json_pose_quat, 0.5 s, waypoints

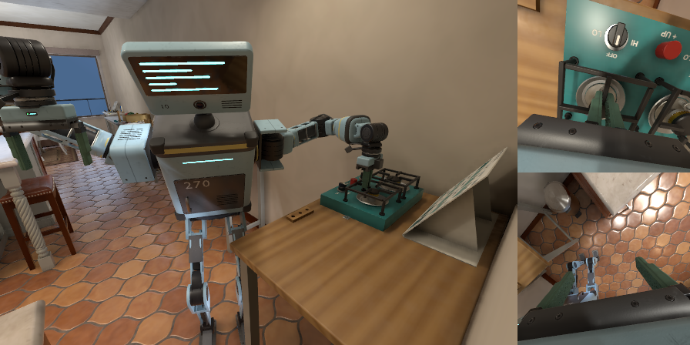R 375 -324 1196, 0 0 -100, 0 -100 0, 110. L 209 605 964, 0 0 -100, -46 89 0, 8. Base. Camera 949 17 1343, -92 19 -35, 21 98 -2
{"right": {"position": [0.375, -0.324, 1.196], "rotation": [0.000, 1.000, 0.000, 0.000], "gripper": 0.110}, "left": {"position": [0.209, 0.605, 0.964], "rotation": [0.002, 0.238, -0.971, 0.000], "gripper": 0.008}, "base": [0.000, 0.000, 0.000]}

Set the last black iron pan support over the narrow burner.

{"right": {"position": [0.374, -0.325, 1.196]}, "left": {"position": [0.209, 0.605, 0.970], "gripper": 0.023}}
